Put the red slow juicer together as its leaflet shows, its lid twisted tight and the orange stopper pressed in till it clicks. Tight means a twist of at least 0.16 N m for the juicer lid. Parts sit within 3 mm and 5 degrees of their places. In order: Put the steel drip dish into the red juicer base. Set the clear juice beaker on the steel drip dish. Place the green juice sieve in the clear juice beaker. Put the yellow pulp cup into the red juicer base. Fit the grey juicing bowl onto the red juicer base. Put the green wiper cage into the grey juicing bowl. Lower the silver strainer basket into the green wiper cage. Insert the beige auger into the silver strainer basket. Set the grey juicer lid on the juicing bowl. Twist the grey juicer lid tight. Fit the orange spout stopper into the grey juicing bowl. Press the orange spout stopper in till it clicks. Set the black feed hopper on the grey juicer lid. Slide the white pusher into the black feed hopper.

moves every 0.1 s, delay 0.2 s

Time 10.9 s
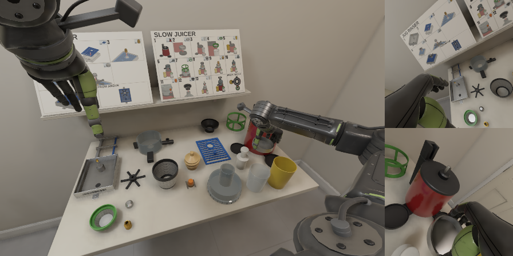C536 R579614384500600500582500558081t515499624i521594626m504595625r488591621l472591608e609557311 L453538318500600500554500416096t515512623i521394624m504394625r487393622l472396602e409506248 E468536

R534535506501504499500
R532534506
R526530505500500500500
R520525504
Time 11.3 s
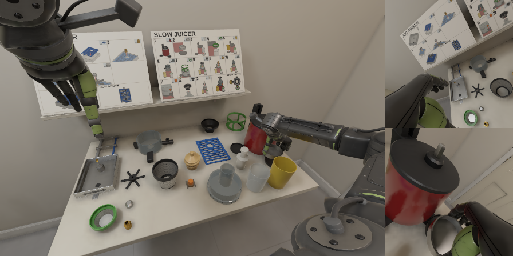C536 R596628388500600500586500550081t515499624i521594625m504595625r488591621l472591608e610557310 L453538318500600500554500416096t515512623i521394624m504394625r487393622l472396602e408506248 E468536

R513517503
R508511502
R504504500
hold
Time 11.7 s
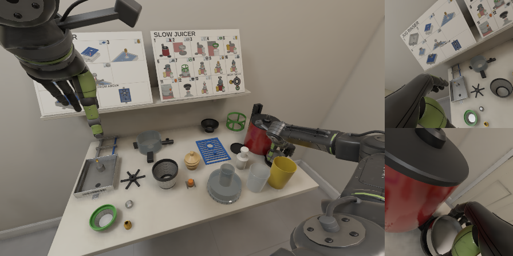C536 R606640390500600500586500550081t515499624i521594625m504595625r487591621l472591608e609560311 L453538318500600500554500416096t515512623i521394624m504394625r487393622l472396602e408506248 E468536

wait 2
R499498499
hold
R498498499
R498498499500500501500
hold
